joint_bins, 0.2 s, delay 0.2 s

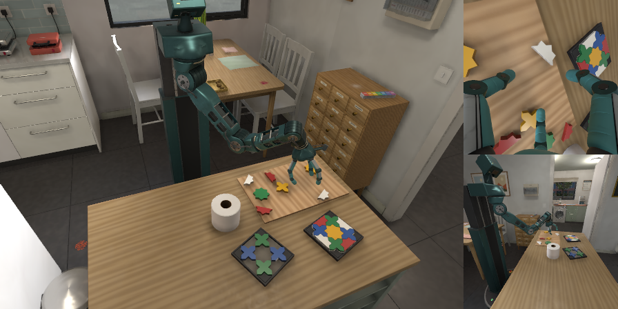R joints -40 40 89 28 -106 93, 506 377 76, 45 9 -89, 61 -76 23, 96, tips 0 -57 152, 49 28 152, -49 28 152. Torso joints 572. Base. Camera 1186 -248 908, -72 29 -64, 35 94 3

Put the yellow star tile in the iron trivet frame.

112 131 115 125 137 125 167 128 128 128 128 128 128 128 128 128 128 128 128 128
